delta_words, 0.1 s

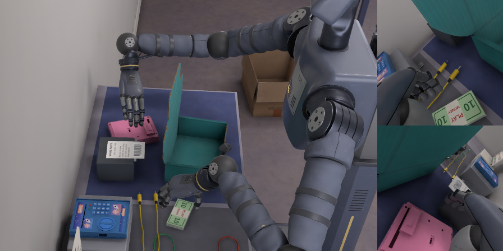R -110 1164 1460, -3 100 -7, 23 -6 -97, 96, tips 15 -27 114, 21 120 114, 4 122 116, -13 122 112, -28 116 94. L 46 1188 1094, 0 100 7, 95 3 -30, 68, tips 15 -5 124, 21 -88 125, 4 -88 125, -12 -89 122, -27 -89 109. Base. Camera 1249, 3 64 77, 100 -5 0

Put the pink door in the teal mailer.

R left 2 down 14 near 5 tipaway 2 ccw 5 tipleft 1t500500500i500499500m500500500r500500500l500503497 L close 1t500500500m500500500r500500500l500498500 B500500500
